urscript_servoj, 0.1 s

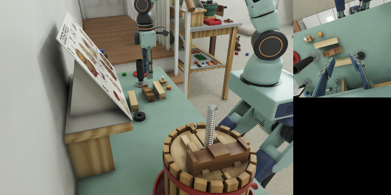R joints 31 20 3 107 -2 53 -26, 431 -221 924, 0 0 -100, 3 100 0, 58. Torso joints 288. Base. Camera 649 666 1317, -19 -84 -50, -97 25 -5
servoj([0.5491, 0.3568, 0.0552, 1.8611, -0.0265, 0.9233, -0.4524])
rq_move(149)
set_torso([0.288])
set_base([0.000, 0.000, 0.0000])

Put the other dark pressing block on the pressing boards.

servoj([0.6119, 0.4228, 0.0435, 1.8224, -0.0310, 0.8872, -0.5727])
